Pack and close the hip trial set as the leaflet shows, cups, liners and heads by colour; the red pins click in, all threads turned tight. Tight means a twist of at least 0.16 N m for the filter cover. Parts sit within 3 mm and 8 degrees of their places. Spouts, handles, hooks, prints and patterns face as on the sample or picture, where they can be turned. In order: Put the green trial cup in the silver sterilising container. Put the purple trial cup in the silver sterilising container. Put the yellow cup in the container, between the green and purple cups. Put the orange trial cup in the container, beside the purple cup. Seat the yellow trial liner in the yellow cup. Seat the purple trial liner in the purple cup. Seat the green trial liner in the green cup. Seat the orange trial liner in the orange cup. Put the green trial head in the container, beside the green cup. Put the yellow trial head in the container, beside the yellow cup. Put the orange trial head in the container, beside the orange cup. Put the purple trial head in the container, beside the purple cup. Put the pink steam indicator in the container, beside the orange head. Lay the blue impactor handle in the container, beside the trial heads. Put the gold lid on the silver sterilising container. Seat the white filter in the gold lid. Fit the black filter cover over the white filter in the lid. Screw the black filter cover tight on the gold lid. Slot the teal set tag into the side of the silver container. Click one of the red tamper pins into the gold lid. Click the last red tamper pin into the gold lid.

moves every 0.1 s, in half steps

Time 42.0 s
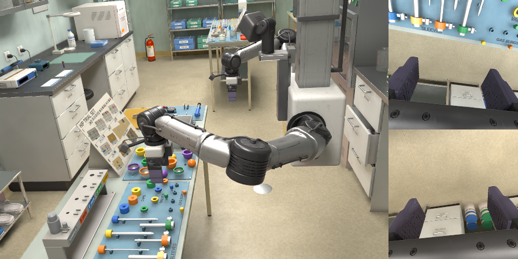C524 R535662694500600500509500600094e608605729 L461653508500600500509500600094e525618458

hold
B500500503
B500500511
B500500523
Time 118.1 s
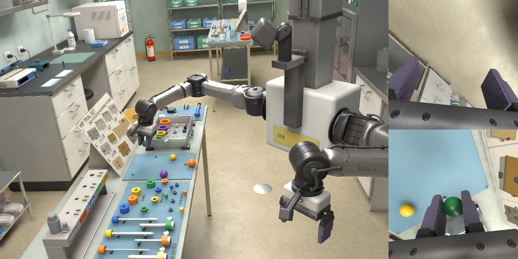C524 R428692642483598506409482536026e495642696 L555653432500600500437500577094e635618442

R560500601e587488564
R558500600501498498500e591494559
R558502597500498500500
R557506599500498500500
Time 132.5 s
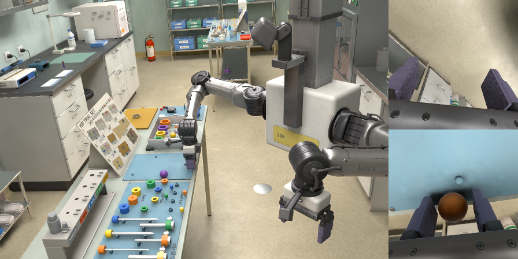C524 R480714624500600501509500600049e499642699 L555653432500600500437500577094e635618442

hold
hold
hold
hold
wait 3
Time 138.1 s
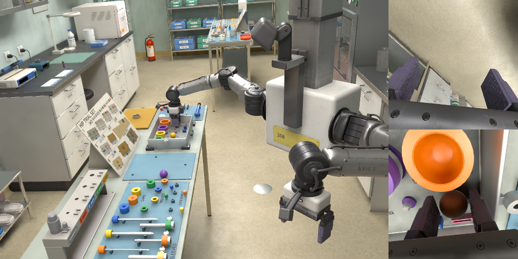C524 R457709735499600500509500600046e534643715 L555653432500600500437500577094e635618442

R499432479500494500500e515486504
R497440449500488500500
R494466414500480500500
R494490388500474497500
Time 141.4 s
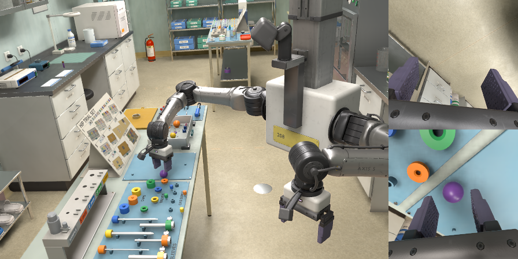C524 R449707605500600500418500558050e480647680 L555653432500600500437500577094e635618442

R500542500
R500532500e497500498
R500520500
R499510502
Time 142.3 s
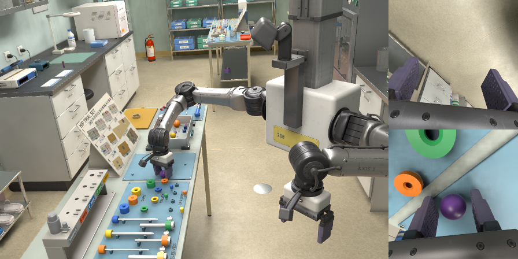C524 R449714605500600500418500558049e479648679 L555653432500600500437500577094e635618442

hold
hold
hold
hold
hold
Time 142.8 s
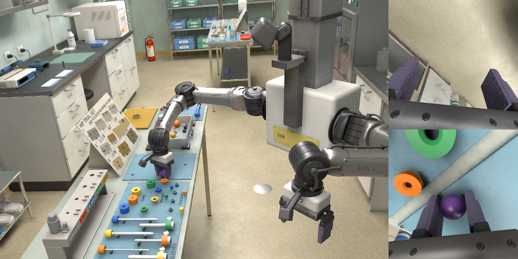C524 R449714605500600500418500558035e479648679 L555653432500600500437500577094e635618442

R500480500
R501458506
R501436524500504500500
R503426548500510500500
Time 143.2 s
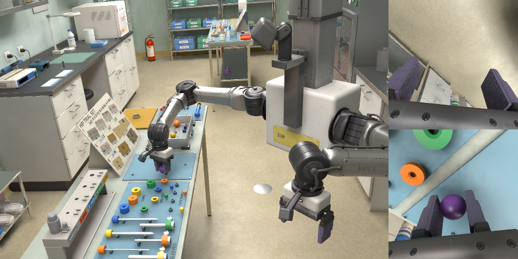C524 R449707607500600500419500558035e481646681 L555653432500600500437500577094e635618442

R503434577500516500500
R504452598498520499500
R505472609498522499500
R507484613500522500500
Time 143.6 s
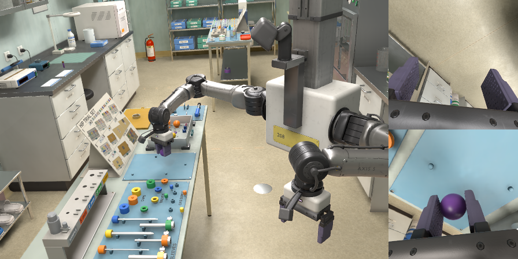C524 R450696625500600499427500569035e494642695 L555653432500600500437500577094e635618442

R507492613503522500500e577494561
R506496615501524498500e576500555
R504500613500524500500
R504500613500524500500
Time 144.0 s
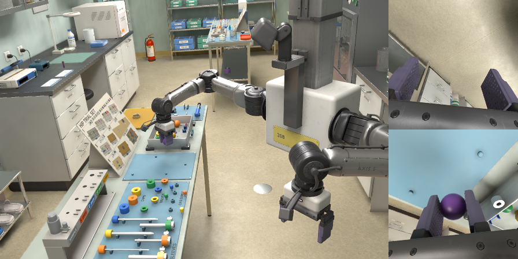C524 R452695649500600500440500580035e510641706 L555653432500600500437500577094e635618442

R506502615502522501500
R506500615500522500500
R506500615500522500500e566500527
R506500615500524500500
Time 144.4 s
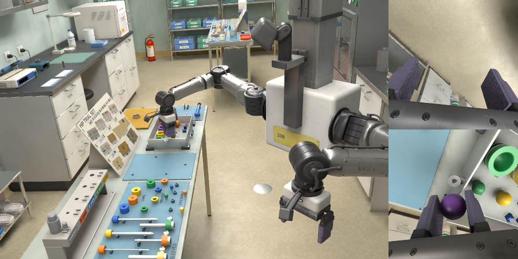C524 R453695669500600500451500587035e524640712 L555653432500600500437500577094e635618442

R506500615502524501500
R506502615503524500500
R504504613500522500500
R504510613500522500500e532504508
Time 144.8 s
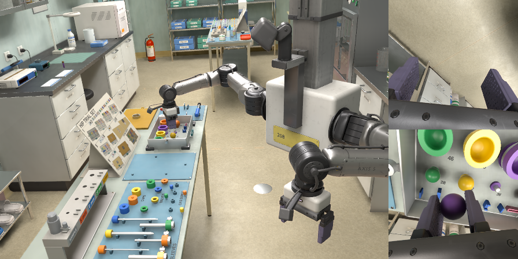C524 R454695696500600500468500595035e533639715 L555653432500600500437500577094e635618442

R505518603500522500500e519508505
R505524591503520500500e513506503
R503534564502514501500e502506501
R503540538e502514501
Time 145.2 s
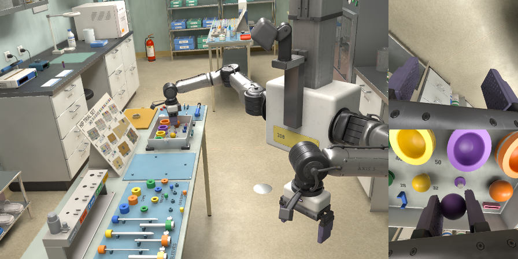C524 R455699713500600500481500598035e536640716 L555653432500600500437500577094e635618442

R500534516500502500500e496508499
R499524504e496504499
R498512499
hold
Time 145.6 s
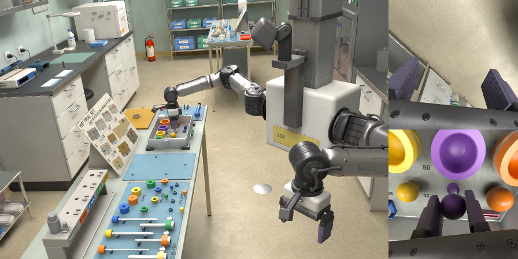C524 R456706716500600500482500598035e536642716 L555653432500600500437500577094e635618442

hold
hold
R500508500
R502518501
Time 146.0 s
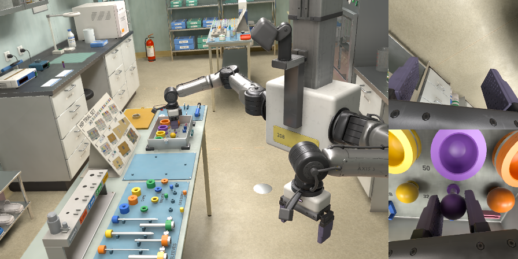C524 R456706716500600500482500598035e536642716 L555653432500600500437500577094e635618442

R502524501
R500522500
R500518500
R500514500
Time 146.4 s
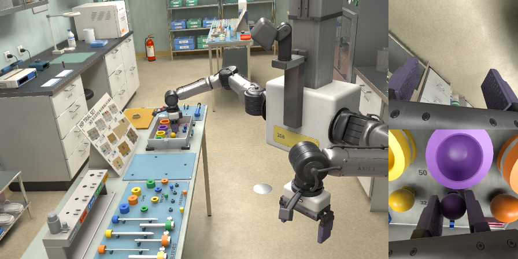C524 R456711716500600500482500598035e535643715 L555653432500600500437500577094e635618442

R500508500
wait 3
R500500500500500500510
R500500500500500500507
hold
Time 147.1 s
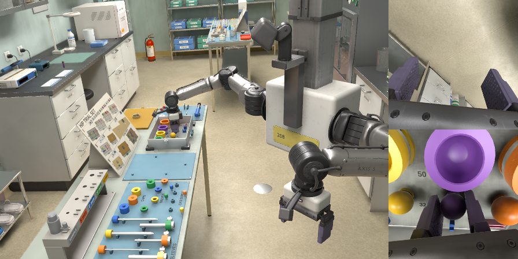C524 R456712716500600500482500598035e535643715 L555653432500600500437500577094e635618442

hold
hold
hold
R500490500
